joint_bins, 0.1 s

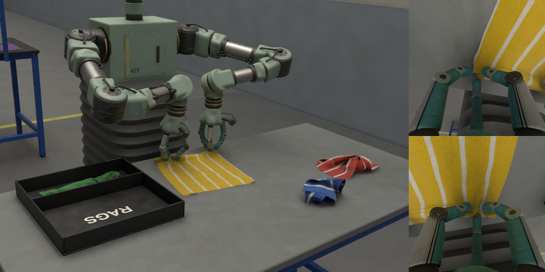R joints 74 14 -94 122 -142 117 16, 318 -24 31, -7 -8 -99, -61 -79 11, 25, tips 0 -21 147, 18 10 147, -18 10 147. L joints 81 40 -105 139 -140 98 26, 311 155 28, 0 0 -100, 70 -71 0, 20, tips 0 19 147, 16 -9 147, -15 -9 146. Torso joints 396. Base. Camera 1593 -843 655, -75 57 -34, 59 81 4

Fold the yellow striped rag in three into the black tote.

128 128 128 129 128 128 128 57 128 127 128 129 128 128 127 128 128 128 128 128 128 128 128 128 50 128 130 128 129 127 128 127 128 128 128 128 128 128
